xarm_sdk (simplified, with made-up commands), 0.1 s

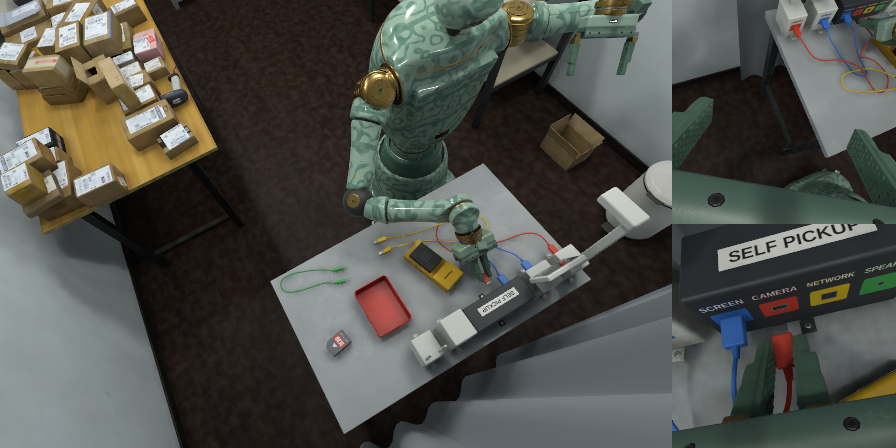R 654 -217 56, 72 0 -69, 0 -100 0, 16. L 406 225 363, 54 -37 -75, -53 -85 3, 110. Base. Camera 794 -640 1104, -43 12 -90, 47 87 -11
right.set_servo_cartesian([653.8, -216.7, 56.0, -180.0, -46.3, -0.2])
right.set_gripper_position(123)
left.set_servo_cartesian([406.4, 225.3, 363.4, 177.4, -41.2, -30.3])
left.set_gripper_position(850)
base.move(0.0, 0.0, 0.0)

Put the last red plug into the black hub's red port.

right.set_servo_cartesian([654.1, -217.1, 55.4, -180.0, -46.3, -0.2])
right.set_gripper_position(67)
left.set_servo_cartesian([406.0, 225.2, 363.5, 177.4, -41.2, -30.3])
base.move(0.1, 0.0, 0.0)
